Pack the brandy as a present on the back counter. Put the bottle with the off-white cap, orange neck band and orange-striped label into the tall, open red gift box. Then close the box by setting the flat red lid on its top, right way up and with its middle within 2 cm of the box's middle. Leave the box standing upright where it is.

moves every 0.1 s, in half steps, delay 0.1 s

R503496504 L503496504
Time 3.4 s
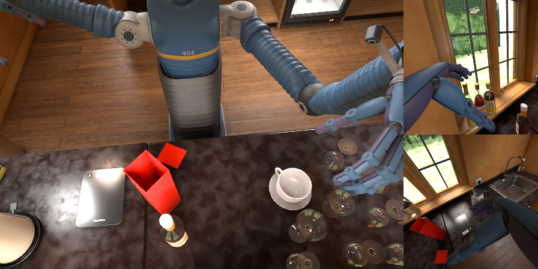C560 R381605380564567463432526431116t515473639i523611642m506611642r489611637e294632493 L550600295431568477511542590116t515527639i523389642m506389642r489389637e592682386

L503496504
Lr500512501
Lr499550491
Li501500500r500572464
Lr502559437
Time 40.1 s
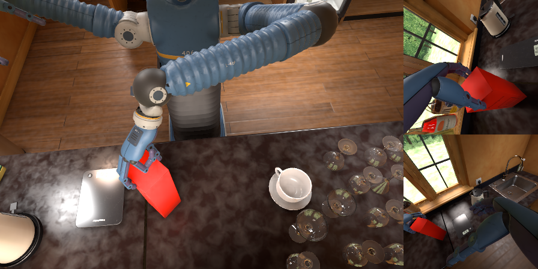C560 R381605380564567463432526432116t515473639i523611642m506611642r489611637e295631493 L456660318514599490565498576089t514490647i527387640m507385646r491476571e572616401

Lt499503499i501493498m499493498
Lt499506499i501493498m500493498
Lt498511499i499493498m500493498
Lt498514498i498493497m500493498
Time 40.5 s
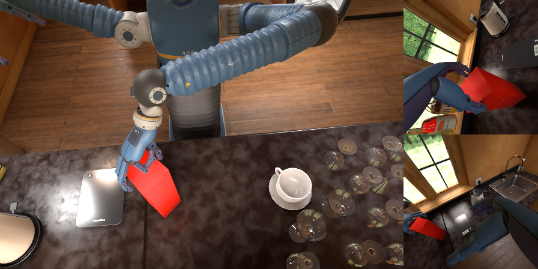C560 R381605380564567462432526432116t515473639i523611642m506611642r489611637e294631493 L456660318514599490566498576104t513497646i527378637m506377644r491476571e572616401

Lt498513498i498493497m499493498
Lt499512497i499493497m499493497
Lt499511497i499494497m500493497
Lt499508497i500495498m500493497
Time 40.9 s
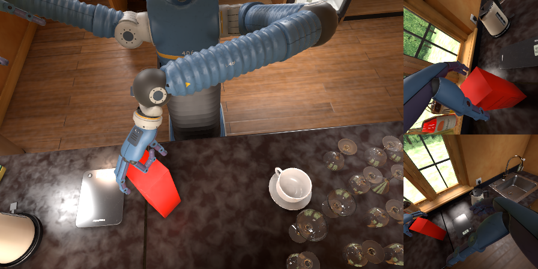C560 R381605380564567463432526432116t515473639i523611642m506611642r489611637e294631493 L456660318514599490566498576116t511515642i525368633m505366640r491476571e572616401

Lt499504499m500494498
Lt500502499i500498499m500496498
L503494504t500501500i500498499m500497499
L505492503i500498499m500497499
L505482505
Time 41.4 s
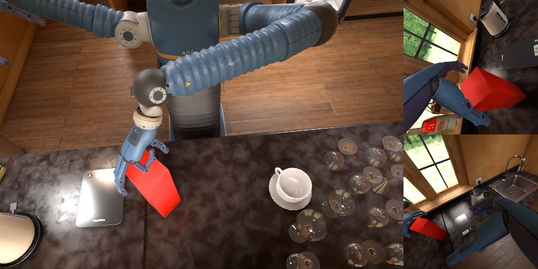C560 R381605380564567463432526432116t515473639i523611642m506611642r489611637e294631493 L456660318514599490566498576116t511518641i525365631m505360638r491476571e573616401

L505466507i500498500m500498500
L508446511m500498500
L511430516497498505500i500498499m500498500e501480514
L518426531494496511500t500501500i500498499m500497499e523476526
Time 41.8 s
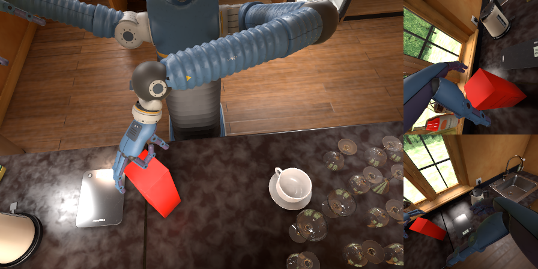C560 R381605380564567463432526432116t515473639i523611642m506611642r489611637e294631493 L457652319514599490565499576116t511518641i525363631m505357637r491476571e573613403

L526430552490494520500e554480537
L535438565484494525500e578488544
L538444570483494530500t500501500e585492549
L534448573484494532500e581494552
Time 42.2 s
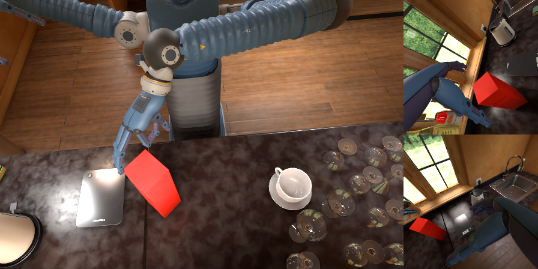C560 R381605380564567463432526431116t515473639i523611642m506611642r489611637e294631493 L461639329500598481561515577116t510519641i525361630m505355636r491476571e589609413

L532452571485494529500t500501500
L527460558488494525500t500502500
L520472541491496516500t500501500
L511484524496498509500
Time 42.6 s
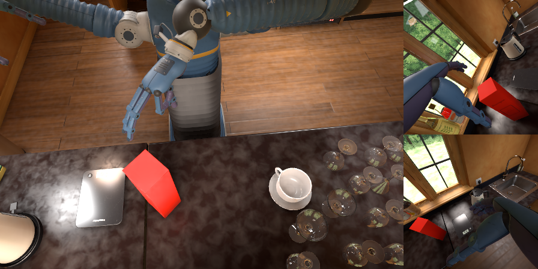C560 R381605380564567462432526431116t515473639i523611642m506611642r489611637e294631493 L466630341482594470553535577116t510521641i525361630m505355636r491476571e602609423

hold
L505494503500500502500
hold
hold
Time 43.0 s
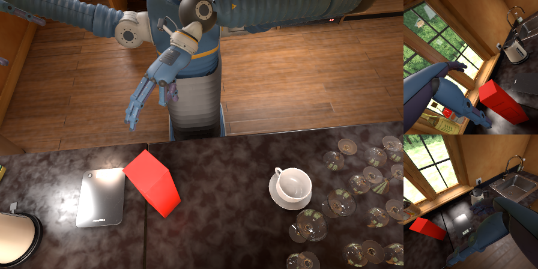C560 R381605380564567463432527431116t515473639i523611642m506611642r489611637e294631493 L467629343479593469552537577116t510521641i525361630m505355636r491476571e604609424

hold
hold
hold
hold
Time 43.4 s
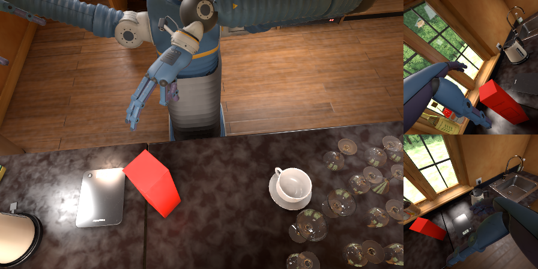C560 R381605380564567463432526431116t515473639i523611642m506611642r489611637e294631493 L467628343479593469552537577116t510521641i525361630m505355636r491476571e604609424

hold
hold
hold
hold
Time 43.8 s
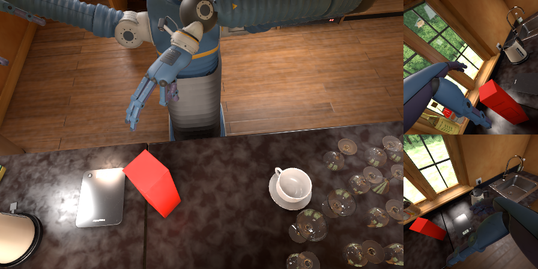C560 R381605380564567463432526431116t515473639i523611642m506611642r489611637e294631493 L467628343479593469552537577116t510521641i525361630m505355636r491476571e604609424

hold
hold
hold
hold
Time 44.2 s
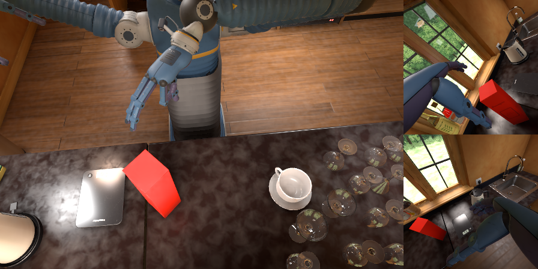C560 R381605380564567463432526431116t515473639i523611642m506611642r489611637e294631493 L467628343479593469552537577116t510521641i525361630m505355636r491476571e604609424

done
